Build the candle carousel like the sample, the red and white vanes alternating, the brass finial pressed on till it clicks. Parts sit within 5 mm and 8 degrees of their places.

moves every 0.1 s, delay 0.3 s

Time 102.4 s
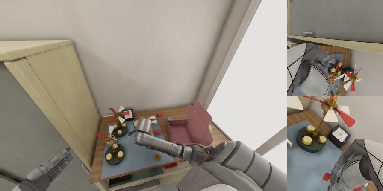C534 R486660361501600498464503593000t518543622i520558625m507549568r489546560e575639309 L420604300542501591550416478104t509510633i525388635m506387635r489387631e399641188

R454475484498491500500
R455477485499492500500
R461483487499495500500
R471490490500497500500
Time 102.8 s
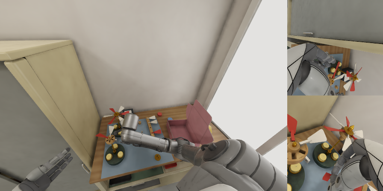C534 R466649355502600497451504587000t518543622i520558625m507549568r489546560e557638318 L420604300542501591550416478104t509510633i525388635m506387635r489387631e399641187

R483495494
hold
hold
hold
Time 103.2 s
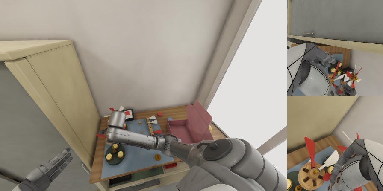C534 R451643350503600496446505584000t518543622i520558625m507549568r489546560e540636323 L420604300542501591550416478104t509510633i525388635m506387635r489387631e400641187

hold
hold
hold
hold
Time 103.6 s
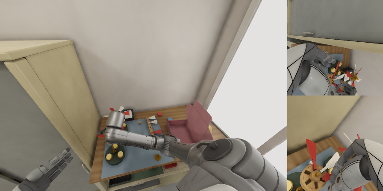C534 R450643350502600496446505584000t518543622i520558625m507549568r489546560e538636323 L420604300542501591550416478104t509510633i525388635m506387635r489387631e399641187

hold
R502501499500501504500
R502503499500502507500
R503504499500502508500
R503504499501502507500
R502505499
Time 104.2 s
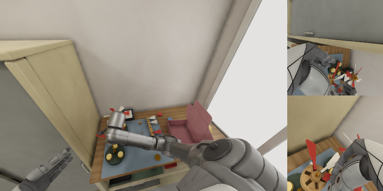C534 R450643350499600496446503584000t518543622i520558625m507549568r489546560e540636322 L420604300542501591550416478104t509510633i525388635m506387635r489387631e400641187

R501506499500501502500e505501499
hold
hold
hold
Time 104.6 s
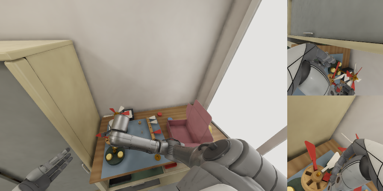C534 R450646350491600497448498586000t518543622i520558625m507549568r489546560e544639318 L420604300542501591550416478104t509510633i525388635m506387635r489387631e399641187

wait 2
R503500498506500504500
R504502497510499508500
R504504496507499507500
R503506497
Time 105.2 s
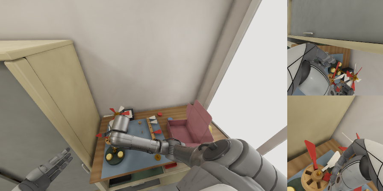C534 R450646350491599496449498586000t518543622i520558625m507549568r489546560e545639318 L420604300542501591550416478104t509510633i525388635m506387635r489387631e399641187

R501506499
R500505500500499500500
R500502501500494500500
R499500502501488500500
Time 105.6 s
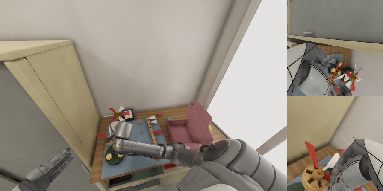C534 R450648349482598505449486585000t518543622i520558625m507549568r489546560e551641314 L420604300542501591550416478104t509510633i525388635m506387635r489387631e399641188

R499499503500484500500
R498499503500482500500
R497499503500481501500
R497498503500480501500
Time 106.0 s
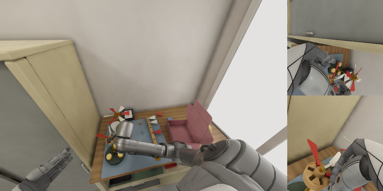C534 R450649350482598504441486580000t518543622i520558625m507549568r489546560e554640316 L420604300542501591550416478104t509510633i525388635m506387635r489387631e399641188

R497498502499480500500
R497499502499481500500
R496499502500481501500
R496499501500480501500t503508497i501491495
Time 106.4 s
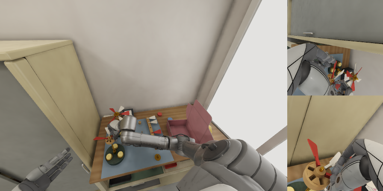C534 R448649351482598500422486561000t518543622i520558625m507549568r489546560e559634324 L420604300542501591550416478104t509510633i525388635m506387635r489387631e399641187

R496499500500480500500t503508497
R496499500500481500500t503508497
R495499500499481500500t503509497
R496499500499481500500t503509497
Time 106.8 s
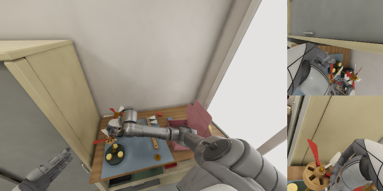C534 R446649352483598495408486536000t518543622i520558625m507549568r489546560e563626333 L420604300542501591550416478104t509510633i525388635m506387635r489387631e399641187

R496498499500482501500t503509497
R497498498500485501500t503508497
R498498499500491500500t503508496
Rt503508496
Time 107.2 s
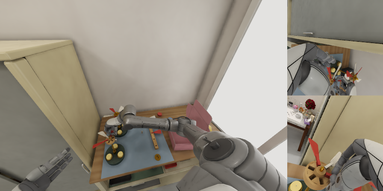C534 R444649352485598490401486509000t518543623i520558625m507549568r489546560e562616341 L420604300542501591550416478104t509510633i525388635m506387635r489387631e399641187

Rt503508496
Rt503509497
Rt503506498i501493497
R501500499499500500500t501502499i500498499
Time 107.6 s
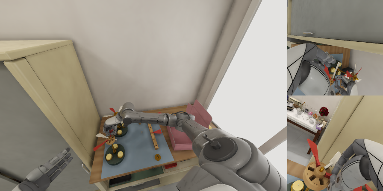C534 R443649351487598488401486495000t518543622i520558625m507549568r489546560e561612345 L420604300542501591550416478104t509510633i525388635m506387635r489387631e399641187

R501500499498500500500t500499500i500501500
R501499499497500500500
R501498499t500498500i500502500
R500491499501500500500t499497500i499504500m500499503r500499503
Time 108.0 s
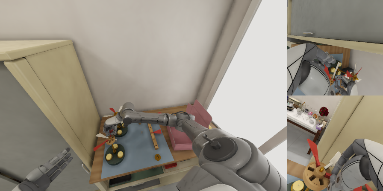C534 R443649351487598487401486495000t518543623i520558625m507549568r489546560e561612345 L420604300542501591550416478104t509510633i525388635m506387635r489387631e399641187

R502485500503500500500t499494500i499506500m500499507r500499506
R511484503502502500500t499493500i499507499m500498508r500499506
R521488508501504500500m499499507r500499506
R532497515500509499500m499500505r500499505
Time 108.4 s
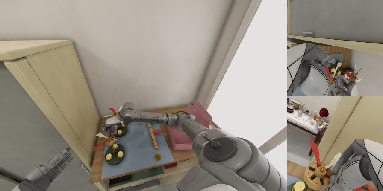C534 R443648351487598485401486495000t518541622i520561625m507548569r489546561e561611345 L420604300542501591550416478104t509510633i525388635m506387635r489387631e399641187

R538506519500515498500r500499504
R539511521500518497500
R536512521500518497500m500500501
R534514522500519497500
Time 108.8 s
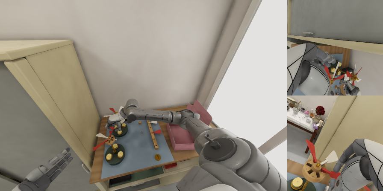C534 R451644355486598489401487502006t517534622i519567624m507547578r489544569e569608345 L420604300542501591550416478104t509510633i525388635m506387635r489387631e399641187

R533515522500519497500
R533516523501519497500
R532516523501519497500
R531516524500519498500
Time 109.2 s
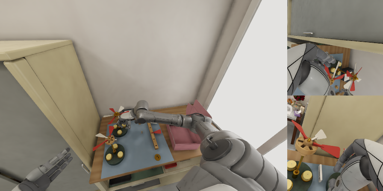C534 R467649365487599491405490529007t517534622i519568624m506547579r489544571e581611339 L420604300542501591550416478104t509510633i525388635m506387635r489387631e399641187

R530517525500519497500
R529518526501519497500
R528518526501519497500
R528519526501519497500
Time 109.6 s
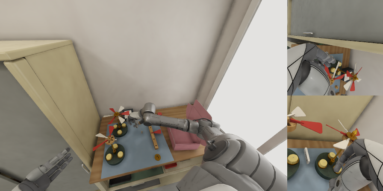C534 R481656375489599494416494554007t517534622i519568624m506547580r489544571e589614331 L420604300542501591550416478104t509510633i525388635m506387635r489387631e399641187

R527518527501519497500
R526519527501519497500
R525520528500519497500
R524521528500519497500
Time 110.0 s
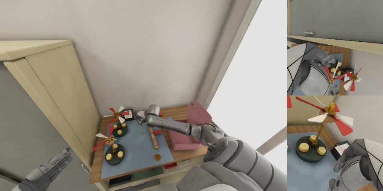C534 R493664387492600497434497575007t517534622i519568624m506547580r489544571e591618326 L420604300542501591550416478104t509510633i525388635m506387635r489387631e399641187

R523521529501520497500
R522522528501520497500
R521523529501519497500
R519526530501517497500e477507505
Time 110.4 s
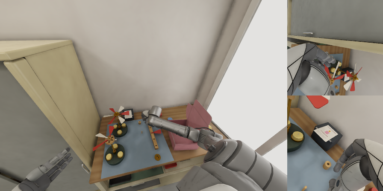C534 R504672399495600498457499590007t517534622i519568624m506547580r489544571e588623323 L420604300542501591550416478104t509510633i525388635m506387635r489387631e399641187

R517529528501514497500
R512527520501509498500
R506521511501504499500
R502511503
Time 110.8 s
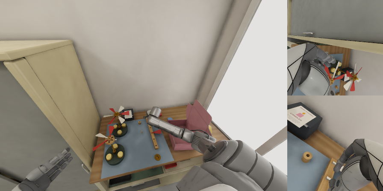C534 R514683412498600499483500599007t517534622i519568624m506547580r489544571e581628323 L420604300542501591550416478104t509510633i525388635m506387635r489387631e399641187

hold
R500499499
hold
R499500500
